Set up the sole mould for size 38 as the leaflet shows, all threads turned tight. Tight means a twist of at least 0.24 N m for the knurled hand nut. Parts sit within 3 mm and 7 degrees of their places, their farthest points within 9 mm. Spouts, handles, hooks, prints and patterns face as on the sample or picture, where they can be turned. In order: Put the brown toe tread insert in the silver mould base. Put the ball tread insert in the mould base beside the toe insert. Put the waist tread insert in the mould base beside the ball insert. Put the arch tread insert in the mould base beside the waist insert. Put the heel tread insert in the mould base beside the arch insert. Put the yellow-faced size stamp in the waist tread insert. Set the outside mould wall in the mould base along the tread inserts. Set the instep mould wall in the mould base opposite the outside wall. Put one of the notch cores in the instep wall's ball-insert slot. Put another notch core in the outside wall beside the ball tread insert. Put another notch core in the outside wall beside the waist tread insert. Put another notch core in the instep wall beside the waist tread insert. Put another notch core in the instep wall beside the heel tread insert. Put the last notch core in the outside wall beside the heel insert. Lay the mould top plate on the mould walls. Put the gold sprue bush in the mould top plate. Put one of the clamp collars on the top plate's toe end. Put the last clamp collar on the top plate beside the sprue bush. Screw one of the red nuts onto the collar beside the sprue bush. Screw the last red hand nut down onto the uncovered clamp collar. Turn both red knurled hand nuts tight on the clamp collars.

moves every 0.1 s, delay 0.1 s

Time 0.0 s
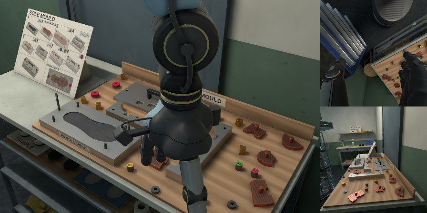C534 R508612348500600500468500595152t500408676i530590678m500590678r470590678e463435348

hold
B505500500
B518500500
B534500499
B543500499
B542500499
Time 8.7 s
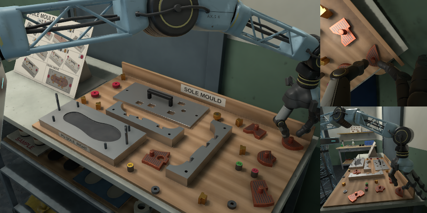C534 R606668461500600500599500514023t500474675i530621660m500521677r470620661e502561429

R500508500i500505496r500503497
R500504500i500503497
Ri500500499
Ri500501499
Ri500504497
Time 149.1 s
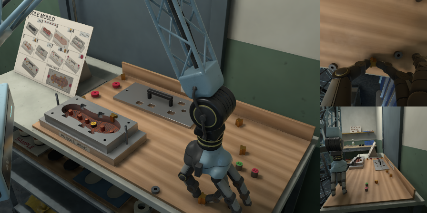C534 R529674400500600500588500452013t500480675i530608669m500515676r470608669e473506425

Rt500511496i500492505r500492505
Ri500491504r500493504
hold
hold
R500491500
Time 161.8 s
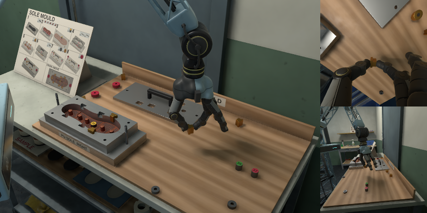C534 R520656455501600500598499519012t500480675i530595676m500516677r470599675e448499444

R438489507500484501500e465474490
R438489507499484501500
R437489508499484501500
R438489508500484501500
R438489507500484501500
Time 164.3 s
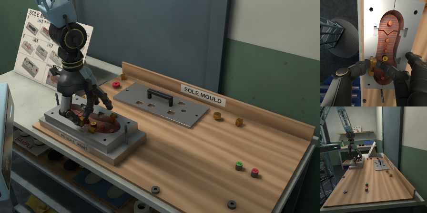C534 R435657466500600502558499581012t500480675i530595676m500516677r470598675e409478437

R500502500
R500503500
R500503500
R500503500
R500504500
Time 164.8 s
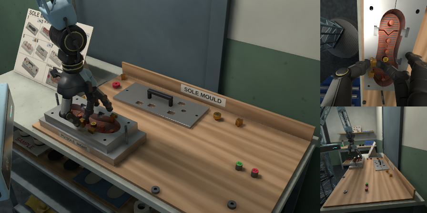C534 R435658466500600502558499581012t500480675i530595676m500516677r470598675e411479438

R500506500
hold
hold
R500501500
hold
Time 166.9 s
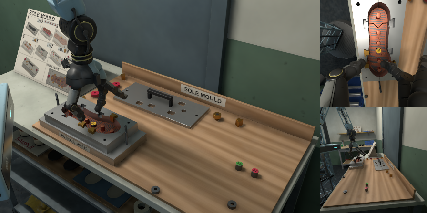C534 R446651468500600502569499573041t500466676i530624658m500530678r470621660e410477435

R561505511500523500500r500503497e520518523
R562506510500524499500i500503497e522520523
R562506510500524499500e523522522
R561505510500524499500i500505496e523523522
R561506510500523499500e524525522
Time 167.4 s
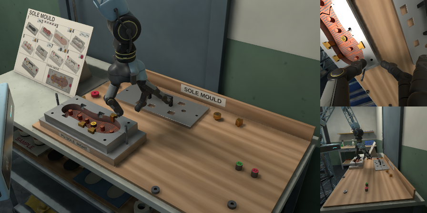C534 R477653473500600501592500538038t500468676i530622660m500530678r470625657e421486446

R562505510500523499500i500502498e524527521
R562505510500523499500e525529521
R561505510500524499500e525531520
R561506510501524499500e526533519
R561506510501523499500
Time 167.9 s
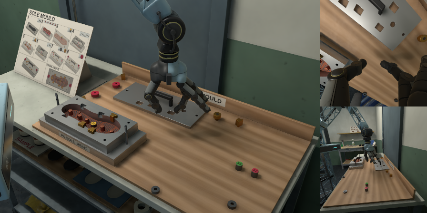C534 R508656478500600500600500497038t500468676i530625657m500530678r470625657e433501457

R562506510500523499500
R562505510500523499500
R562506510501524499500
R561506510501523499500
R560506510501523499500e533544506
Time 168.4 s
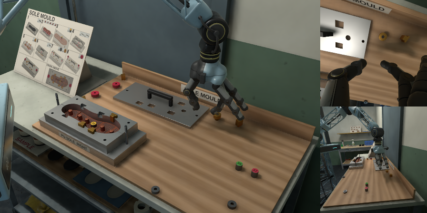C534 R540659483500600499590500456038t500468676i530625657m500530678r470625657e449520465

R556508510500521499500e532545504
R549510508500519499500e531543500
R536511505501514499500e525534498
R523511503501509499500
R511507502501504499500
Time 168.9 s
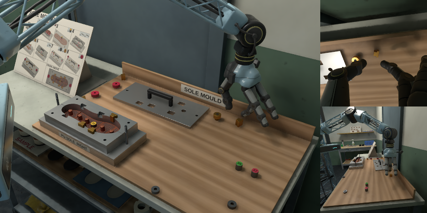C534 R566663487499600499569500428038t500468676i530625657m500530678r470625657e465543466

hold
hold
hold
hold
R500507500t500502500m500499500
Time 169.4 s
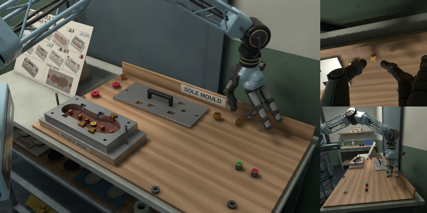C534 R569665488500600500567500425038t500468676i530625657m500530678r470625657e467546466

R499514499t500505500m500496500
R499519499t500505500
R500518500t500505500m500496500
R500513500t500501500m500499500
R500509499t500504499i500498502m500494499r500498502
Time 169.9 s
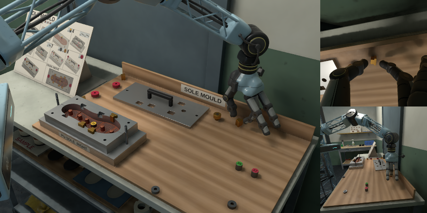C534 R569672488500600500567500425030t500473676i530625657m500526678r470625657e468549466

Rt500501500i500500499m500499500r500500501
Rt500502500i500500499m500499500
Rt500505499i500497502m500493498r500498502
R500500500t500501500i500501499m500499500r500500499
Rm500501501
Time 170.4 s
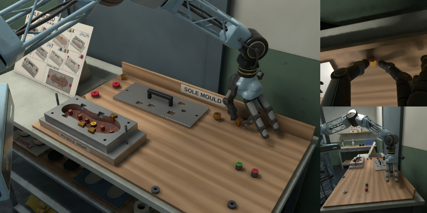C534 R569674488500600500567500425023t500476676i530623657m500522677r470623658e469550466

Rt500503501m500500502r500502498
R500499500m500497501
Rt500504500m500495500
R500500500t500505500m500494500
Rt500501500m500499500
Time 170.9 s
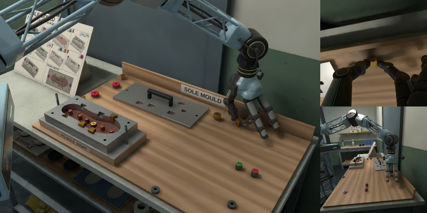C534 R569674488500600500567500425018t500479676i530624657m500520678r470621660e468550466

Rt500505498i500499501m500492497r500502498
Rt500510496i500497503m500484493r500498501
Rt500514494i500493505m500479490r500494505
Ri500492506m500480491r500493505
Ri500492506m500480492r500494504
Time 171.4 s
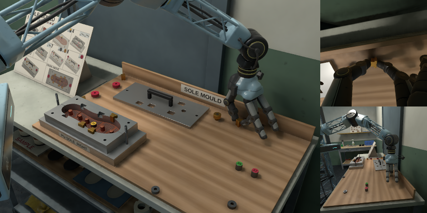C534 R569674488500600500567500425013t500481676i530622659m500517678r470618663e469550466

Ri500492505r500496503
Ri500492505
R500498500i500493505r500502499
R500490500
R497482499500499500500i500494504
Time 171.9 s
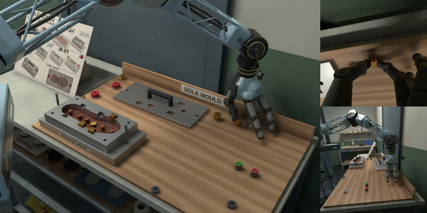C534 R569674488500600500567500425012t500482675i530609668m500517678r470609670e468550466

R484476499500494500500i500492504
R469475498500487500500i500492504r500499500
R455478499500481500500e467457505
R445484498500477500500i500496503r500498501e463455503
R439489498500475501500i500496503r500495503e463456500
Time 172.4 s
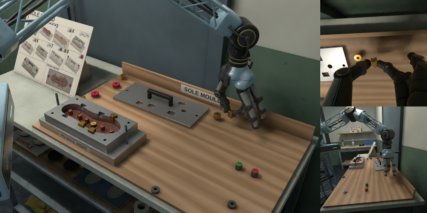C534 R558663487501600500578500437012t500482675i530599673m500517678r470607671e460535466

R438490497499474501500i500496502r500494503
R438491497499474501500
R438492497499474501500r500496502
R437492497499473501500r500496502
R437492497499473501500e469466488
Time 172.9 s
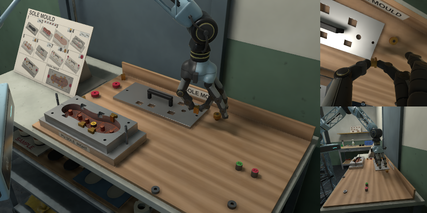C534 R527659486501600501597499478012t500482675i530594676m500517678r470601674e442513464

R438492497500474501500e469468487
R438492498500474501500r500497501e470470485
R439491497499474501500e472471483
R438491497499474501500e473473482
R438492497500474501500e473474482
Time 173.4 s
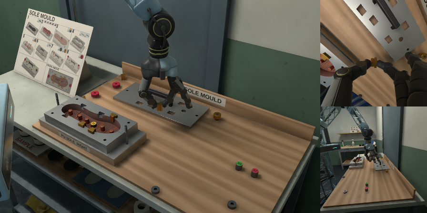C534 R495655485501600501597499525012t500482675i530594676m500517678r470595676e426496456

R438492497500474500500e473477482
R439493497499474500500
R441495497499475501500
R445500498499477501500
R451505498500479501500
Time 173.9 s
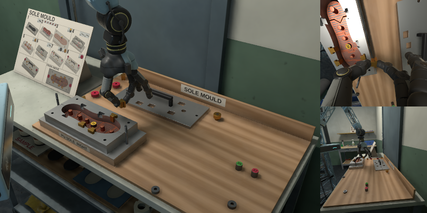C534 R463651483501600500575499566012t500482675i530594676m500517678r470595676e412484446

R466512498500485501500
R481514499500492501500
R494511499
R498504500
hold
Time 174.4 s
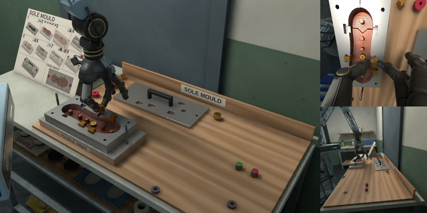C534 R448656483500600500558500581012t500482675i530594676m500517678r470595676e410484446

hold
R500501499501500499500
R499501499
R499501499501499499500
R500502500
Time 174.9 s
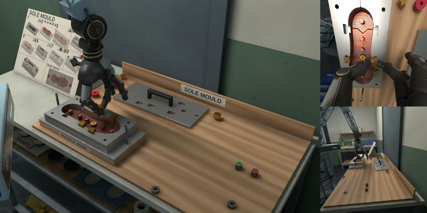C534 R448657483501600501559499581012t500482675i530594676m500517678r470595676e410484446

R500503500
R500503499
R500503500
R500503500
R500505500
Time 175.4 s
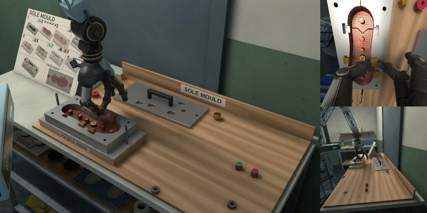C534 R447658482502600502558498581012t500482675i530594676m500517678r470595676e411484447

R500506500
R500504500
R500501500
hold
hold
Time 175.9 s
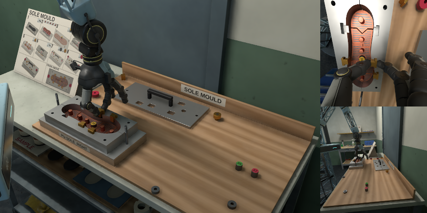C534 R447660483502600502558498582012t500482675i530594676m500517678r470595676e412485448

Rt500509497m500484494
R500501500t500503499m500495498
Rt500499500m500501500
hold
Rm500501500
Rt500500499m500502500
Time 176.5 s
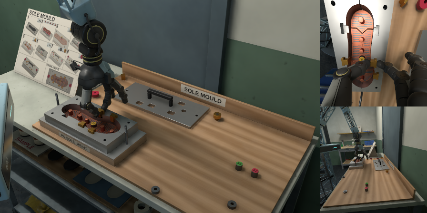C534 R447660483502600502558498582015t500479676i530594676m500518678r470595676e412485448

Rt500498499m500504500
R500498500t500494500i500510495m500508501r500510495
R500491500t500494500i500517491m500508501r500519490
R499484501501501500500i500517490m500505501r500519488
R495480509501505501500t500498500i500516490m500501500r500514490
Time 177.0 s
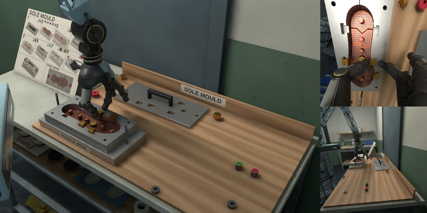C534 R447659483501600502558498581026t500475676i530603672m500524678r470605672e411485447

R489482519502510503500i500513491
R482489533503516505500i500510492m500499500r500507494e486500503
R476498541505521506500i500506495
R472505547506524506500
R472508548507525506500r500506495
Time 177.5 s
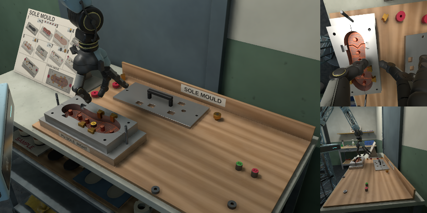C534 R440652495497600507574498567029t500473676i530623659m500525678r470614666e405483446

R472510547507524505500
R473512545508523505500
R476516541508521504500r500506495
R480520534507518503500
R486521522505512501500
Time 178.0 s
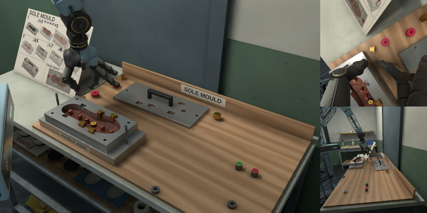C534 R427657517493598519594500534028t500473676i530625657m500525678r470616665e403489455

R493518512503506500500r500505496
R498510504r500505496
R500503501r500505496
Rr500504496
hold
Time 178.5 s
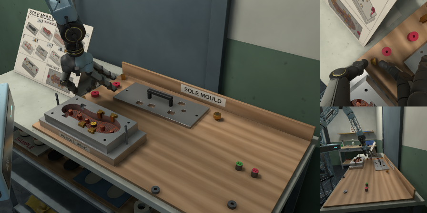C534 R422665525495597525598500520028t500473676i530625657m500525678r470622659e406494460

Rr500503497
R500502500r500505496
R500504500
R500508500r500502498
R500511499501500500500
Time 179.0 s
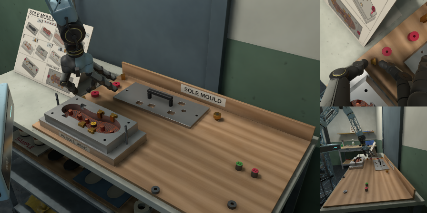C534 R423666525495597525598500520028t500473676i530625657m500525678r470624657e407495460

R500514499
R501515499
R500513500
R499509500
R500504500
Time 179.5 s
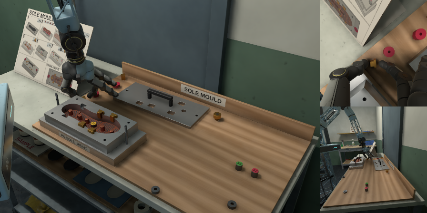C534 R423672525495596526598499520028t500473676i530625657m500525678r470624657e415499463

hold
hold
hold
Rt500501500m500498500
Rt500504500m500495500
Rm500495500
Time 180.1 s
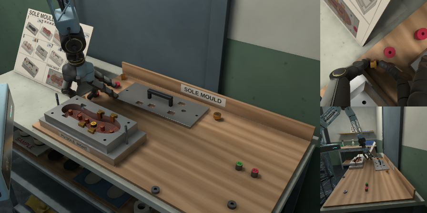C534 R423674525495596526598499520028t500473676i530625657m500524678r470624657e417500463

Rt500504500m500495500
Rt500504500m500495500
Rt500504500m500495500
Rt500504500m500495500
Rt500502499m500495498
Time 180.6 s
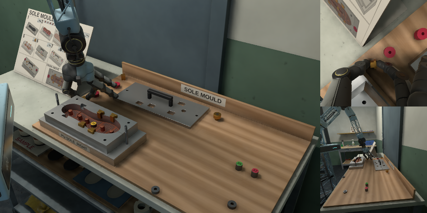C534 R423674525495596526598499520016t500478676i530625657m500517679r470624657e417500463

Rt500507497i500496503m500488494r500494505
Rt500512495i500492506m500481491r500493506
Ri500493506m500481492r500492506
Rt500513495i500492506r500492506
Ri500492506r500492506
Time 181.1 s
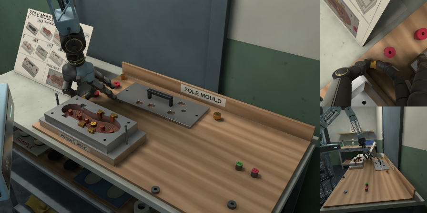C534 R423674525495596526598499520013t500479675i530618663m500515677r470617664e417500463

R500500500i500492506r500492505
Ri500492505m500481492r500492505
Ri500492505r500492505
Rr500492505
Ri500494503r500492505
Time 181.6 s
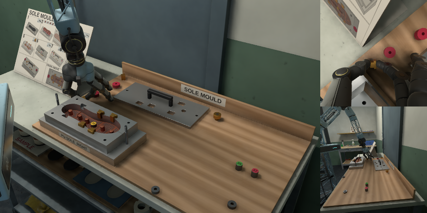C534 R423674525495596526598499520013t500480675i530605672m500515677r470605671e417500463

hold
hold
R500492499i500496502r500499500e488494498
R500482499e479488494
R500471498500499500500i500496502e473480487
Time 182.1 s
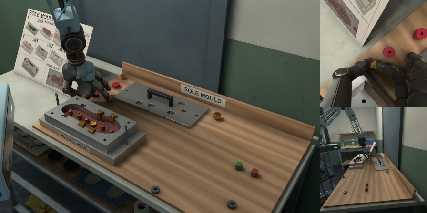C534 R423672525495596526598500520013t500480675i530599675m500515677r470598675e415500463

R502465494500497500500r500498501e474477481
R504462484500491500500
R506463474500485500500
R509474463499479500500
R511487457499475500500
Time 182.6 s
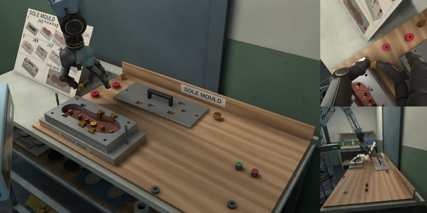C534 R424655518491596526594499535013t500480675i530596676m500515677r470596676e407487451

R511497456499474501500
R511502457499475501500
R508507465499480501500
R505511477500486500500e517504498
R503509489500493500500e509504503
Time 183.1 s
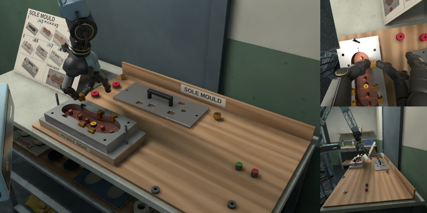C534 R429654498483596520574500567013t500480675i530596676m500515677r470596676e421482439

Re503502503
R500500499499500500500
hold
hold
R500501501501498499500
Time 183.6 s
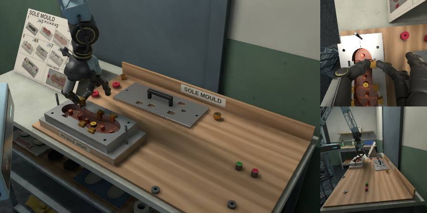C534 R429656495481597518569500572013t500480675i530596676m500515677r470596676e423483440

R499501501502497498500
R499502500
R500502499
R501503500
R500503500
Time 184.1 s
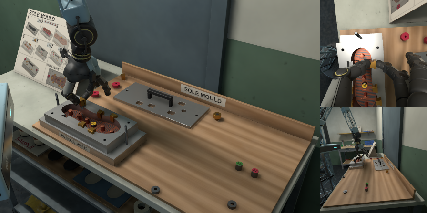C534 R429657496483597519568497574013t500480675i530596676m500515677r470596676e424484440

R499503500
R499503499
R500505500
R500506500
hold
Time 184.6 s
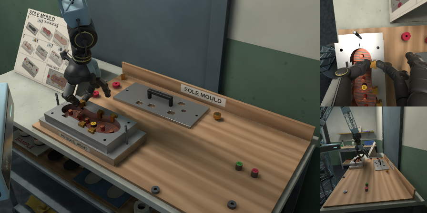C534 R429660496483597519567498574013t500480675i530596676m500515677r470596676e426485441

hold
hold
hold
R500501500t500506498m500491497
Rt500501500m500499500
R500502500t500499500m500501500
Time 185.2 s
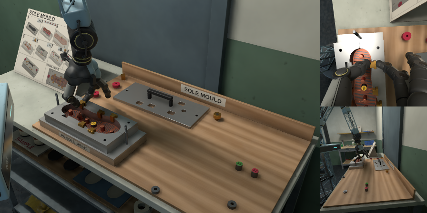C534 R429660496483597519567497574013t500479675i530596676m500515677r470596676e427486442

hold
Rt500500499m500502500
Rt500500499
R501500500t500496499i500502499m500507501r500502499
R501498500t500495500i500515492m500511502r500515492
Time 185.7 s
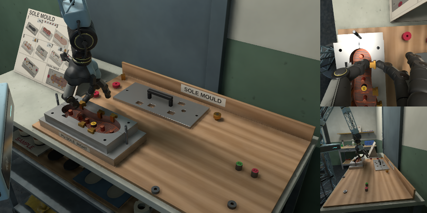C534 R429660496483597519567497574016t500476675i530596676m500516676r470596676e427486442

R500491500i500517490m500512502r500520488
R501482500500498500500t500498501i500516490m500507501r500520486
R506471502499493499500t500500501i500513490m500501500
R512468506498486498500i500512491m500498500r500510492
R521479512497476496500t500501500i500509493
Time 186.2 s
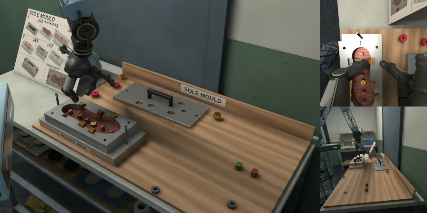C534 R431652496482597518563497578031t500472676i530617663m500527678r470619662e422482439

R528494518496468495500m500498500r500504497
R529505526496464494500
R524507534498463493500r500501499
R518508539499463493500i500501499
R515509542500463493500e498523530
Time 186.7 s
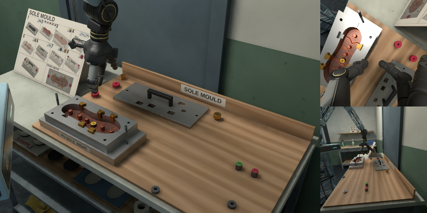C534 R442650506485599504515498599029t500473676i530623658m500525678r470624657e420486446

R513509546501463493500e497523529
R510509548502463492500i500502498e500523526
R510508549503463492500e504522523
R510509550504463493500e506523521
R509508551505463494500e509523518
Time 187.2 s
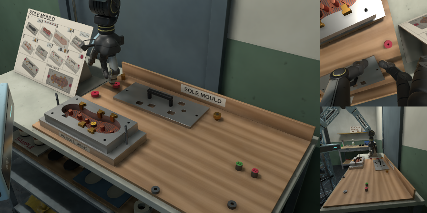C534 R450655532498600499445500583028t500473676i530623659m500525678r470625657e421498460

R508509551506463495500e512523516
R509509551507463496500
R509510551508464497500
R509511549508465497500
R509512546508467498500
